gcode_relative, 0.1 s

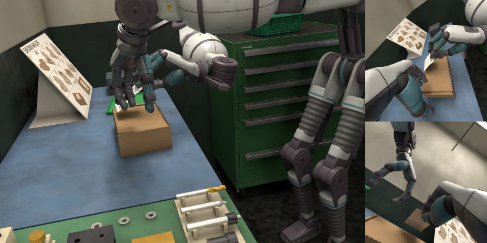R 782 44 999, 89 -17 -43, 43 -7 90, 0, tips 21 48 153, 30 64 154, 6 65 154. L 838 182 994, -3 10 -99, -28 95 11, 69, tips 22 -13 153, 29 -102 154, 6 -102 154. Base. Camera 1034 919 1243, -36 -85 -38, -91 41 -9

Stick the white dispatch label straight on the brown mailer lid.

T1 G91 G1 X0.3 Y1.1 Z0.4
T2 G91 G1 X0.0 Y0.0 Z0.0 A0.0 B0.0 C0.0 S69.2
